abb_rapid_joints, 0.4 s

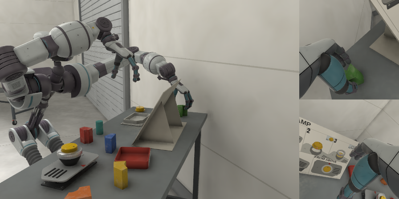R joints 151 33 -79 105 80 -96 70, 719 -22 312, 0 0 -100, 100 0 0, 119, tips 21 -14 152, 30 130 154, 6 130 155. L joints 2 114 29 105 86 -47 37, 769 467 69, 0 0 -100, -100 -1 0, 61, tips 22 -17 153, 30 -98 154, 6 -99 155. Torso joints 267. Base. Camera 1497 -943 474, -55 80 -22, 82 57 0
T_ROB_R: MoveAbsJ [150.5,33.3,-78.9,104.9,80.3,-96.4,70.1], vmax, fine, tool0;
T_ROB_R: g_MoveTo 119.0;
T_ROB_R: Set_thumb [21.3,-13.5,151.9];
T_ROB_R: Set_index [30.0,129.5,153.6];
T_ROB_R: Set_middle [5.7,130.2,154.5];
T_ROB_L: MoveAbsJ [2.4,113.9,29.4,104.5,85.8,-46.6,36.6], vmax, fine, tool0;
T_ROB_L: g_MoveTo 61.2;
T_ROB_L: Set_thumb [21.7,-17.2,153.0];
T_ROB_L: Set_index [29.7,-98.4,154.4];
T_ROB_L: Set_middle [5.9,-99.3,154.5];
Set_torso [267.5];
Set_base [0.0,0.0,0.0];

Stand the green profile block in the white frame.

T_ROB_L: MoveAbsJ [1.8,113.7,29.1,104.7,84.9,-45.8,37.2], vmax, fine, tool0;
T_ROB_L: g_MoveTo 27.9;
T_ROB_L: Set_thumb [21.7,-29.5,153.1];
T_ROB_L: Set_index [29.7,-87.4,154.4];
T_ROB_L: Set_middle [6.0,-87.0,154.6];
Set_base [0.0,-0.1,0.0];
